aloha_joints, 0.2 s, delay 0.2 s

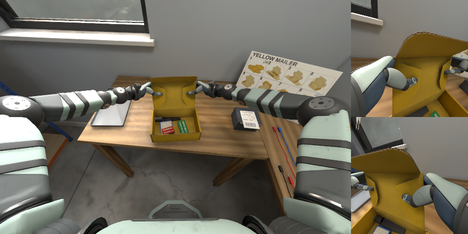R joints 106 34 43 78 -17 -16 -2, 645 -69 178, -7 88 -47, 100 9 1, 6, tips 12 32 103, 17 53 105, 3 49 104, -11 48 102. L joints 109 34 41 84 -17 -7 -1, 639 68 180, 0 -88 -47, -100 1 -2, 7, tips 13 -31 103, 18 -52 105, 3 -48 104, -10 -47 102. Torso joints 747. Base. Head -1 52. Camera 131 -1 624, 62 -1 -79, -1 -100 0
[1.904, 0.598, 0.707, 1.469, -0.299, -0.121, -0.014, 0.08, 0.013, -0.031, 0.103, 0.018, -0.052, 0.105, 0.003, -0.048, 0.104, -0.010, -0.047, 0.102, 1.848, 0.586, 0.758, 1.354, -0.297, -0.272, -0.037, 0.08, 0.012, 0.032, 0.103, 0.017, 0.053, 0.105, 0.003, 0.049, 0.104, -0.011, 0.048, 0.102, 0.747, 0.000, 0.000, 0.000, -0.010, 0.900]

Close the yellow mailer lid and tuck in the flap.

[1.921, 0.614, 0.699, 1.491, -0.296, -0.124, -0.020, 0.07, 0.013, -0.031, 0.102, 0.018, -0.051, 0.104, 0.003, -0.048, 0.103, -0.010, -0.046, 0.102, 1.861, 0.600, 0.752, 1.371, -0.297, -0.272, -0.041, 0.10, 0.012, 0.031, 0.102, 0.017, 0.054, 0.105, 0.003, 0.052, 0.103, -0.011, 0.051, 0.102, 0.747, 0.000, 0.000, 0.000, -0.010, 0.900]
